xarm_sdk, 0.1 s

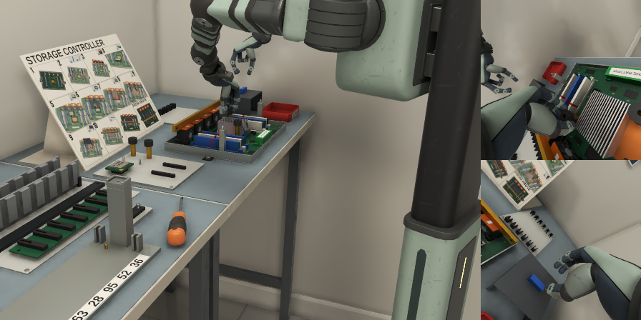R 673 -249 137, 1 -1 -100, 94 35 1, 28, tips 13 19 104, 20 60 106, 5 59 105, -8 34 55. L 558 -56 68, 0 -1 -100, -9 100 -1, 20, tips 12 -23 105, 17 -56 106, 3 -56 106, -11 -57 102. Base. Camera -434 1052 481, 61 -71 -36, -75 -66 2
right.set_servo_cartesian([673.4, -248.8, 137.0, 179.6, 0.6, 110.4])
right.set_gripper_position(299)
right.move_thumb(13.0, 18.7, 104.5)
right.move_index(20.0, 59.9, 105.9)
right.move_middle(5.0, 59.5, 104.9)
right.move_ring(-8.3, 33.8, 55.5)
left.set_servo_cartesian([558.3, -56.0, 67.7, -179.6, 0.0, -174.7])
left.set_gripper_position(215)
left.move_thumb(12.4, -22.7, 105.3)
left.move_index(17.4, -55.8, 105.6)
left.move_middle(3.2, -55.6, 105.6)
left.move_ring(-10.7, -57.4, 102.1)
base.move(0.0, 0.0, 0.0)

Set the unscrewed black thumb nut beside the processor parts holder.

right.set_servo_cartesian([673.3, -248.6, 137.0, 179.7, 0.7, 110.4])
right.set_gripper_position(303)
right.move_thumb(12.8, 18.9, 104.5)
right.move_index(20.0, 60.0, 105.9)
right.move_middle(5.0, 59.5, 104.8)
right.move_ring(-8.3, 33.8, 55.6)
left.set_servo_cartesian([558.3, -56.0, 68.1, -179.7, -0.1, -175.2])
left.set_gripper_position(25)
left.move_thumb(12.4, -24.7, 104.3)
left.move_index(17.4, -49.8, 105.6)
left.move_middle(3.2, -49.6, 105.5)
left.move_ring(-10.7, -52.4, 102.1)
base.move(0.0, -0.1, 0.0)
